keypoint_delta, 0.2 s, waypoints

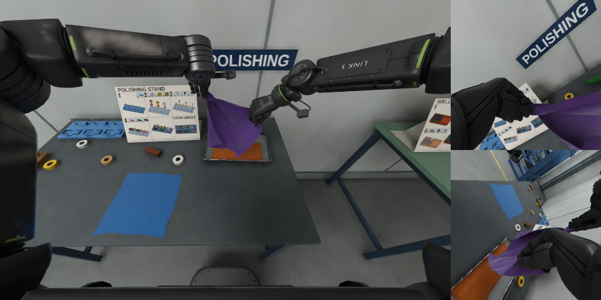R 113 339 435, 1 94 33, -100 4 -7, 0, tips 12 34 106, 19 42 106, 4 40 106, -10 38 102, -23 40 92. L -70 256 491, -4 97 24, 17 25 -95, 0, tips 13 -39 104, 19 -46 107, 4 -37 104, -11 -38 102, -23 -40 91. Base. Head 0 48. Camera 630, 0 75 67, 100 0 0

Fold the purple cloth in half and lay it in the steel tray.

R531463530505510461495509461t501516494i498493498m500494497l500500500 L493537471500503485499505485t501489496i498510496m500501500r500500500l500500500 B500500500
